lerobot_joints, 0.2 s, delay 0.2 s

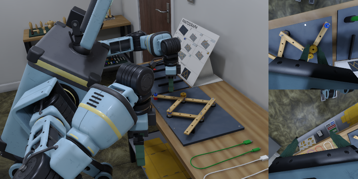R joints 145 81 -81 125 -67 114 -130, 349 -384 231, 0 -1 -100, 0 100 -1, 110. L joints 113 45 -74 111 88 -101 61, 481 203 90, 0 0 -100, 9 100 0, 26. Torso joints 344. Base. Camera 386 -996 744, -6 88 -48, 100 3 -8
{"right_j1.pos": 144.9, "right_j2.pos": 80.9, "right_j3.pos": -81.0, "right_j4.pos": 125.4, "right_j5.pos": -67.3, "right_j6.pos": 113.6, "right_j7.pos": -130.5, "right_grip.pos": 100, "left_j1.pos": 112.6, "left_j2.pos": 44.7, "left_j3.pos": -73.8, "left_j4.pos": 111.5, "left_j5.pos": 87.9, "left_j6.pos": -101.4, "left_j7.pos": 60.7, "left_grip.pos": 23, "t1.pos": 343.6, "forward.pos": 0.0, "left.pos": 0.0, "turn_left.pos": 0.0}

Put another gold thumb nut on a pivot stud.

{"right_j1.pos": 144.9, "right_j2.pos": 81.0, "right_j3.pos": -81.0, "right_j4.pos": 125.5, "right_j5.pos": -67.3, "right_j6.pos": 113.5, "right_j7.pos": -130.5, "right_grip.pos": 100, "left_j1.pos": 112.8, "left_j2.pos": 37.7, "left_j3.pos": -74.4, "left_j4.pos": 110.4, "left_j5.pos": 87.3, "left_j6.pos": -101.9, "left_j7.pos": 83.7, "left_grip.pos": 0, "t1.pos": 343.9, "forward.pos": 0.0, "left.pos": 0.1, "turn_left.pos": 0.0}
